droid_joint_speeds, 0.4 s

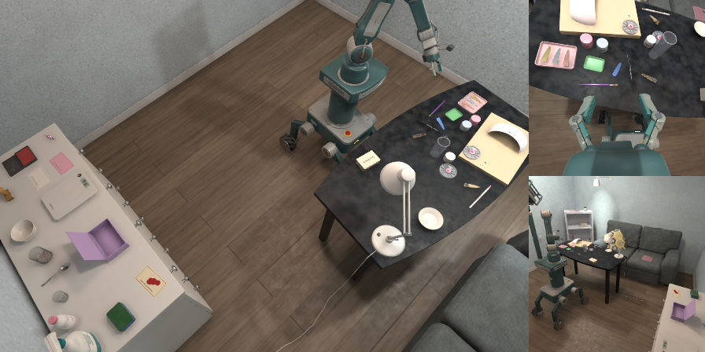R joints -52 6 142 -86 39 -64, 351 217 947, 73 -9 -68, 8 -97 22, 60. Base. Camera 802 -1173 2202, -39 26 -88, 63 77 -5

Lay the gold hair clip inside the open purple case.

[0.86, 0.32, -0.25, -0.21, -0.95, -1.10, 0.23, 0.000, 0.000, 0.000]
